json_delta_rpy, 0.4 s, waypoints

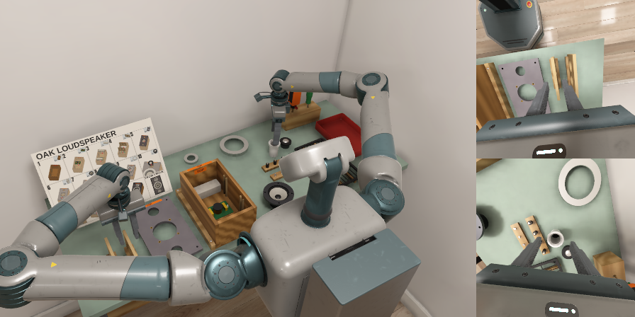R 691 -314 909, 0 0 -100, 89 -46 0, 75. L 432 380 947, 0 0 -100, -4 100 0, 35. Base. Camera -396 460 1990, 64 -36 -68, -47 -88 2

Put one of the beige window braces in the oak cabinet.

{"right": {"position": {"x": 0.0, "y": -0.1, "z": -0.1}}, "left": {"position": {"x": -0.6, "y": -0.2, "z": -30.7}, "grip": 0.19}}
